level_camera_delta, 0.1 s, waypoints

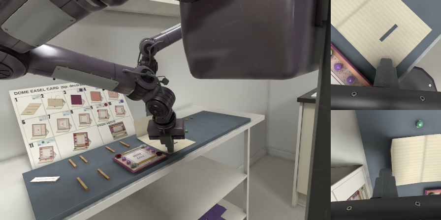R -89 223 829, -8 100 -5, 65 1 -76, 0. L -7 289 626, 7 87 48, 99 0 -15, 0. Base. Camera 1221, -2 24 97, 100 8 0

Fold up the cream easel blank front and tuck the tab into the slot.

R524477470506500492501 L500506498499500500500 B500500500
